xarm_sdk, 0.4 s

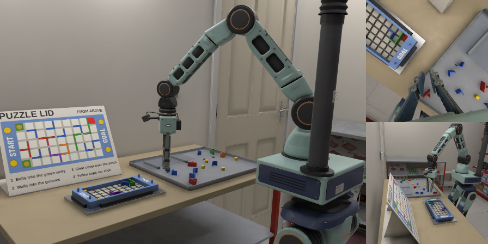R 470 219 81, 1 0 -100, 81 -58 1, 18. Base. Camera -516 1041 459, 73 -67 -17, -67 -74 3
arm.set_servo_cartesian([469.9, 219.3, 81.3, 179.7, -0.3, 54.3])
arm.set_gripper_position(111)
base.move(0.0, 0.0, 0.0)

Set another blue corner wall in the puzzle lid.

arm.set_servo_cartesian([454.1, 125.2, 70.2, 179.4, 0.0, 35.8])
base.move(-0.2, -0.1, 0.0)
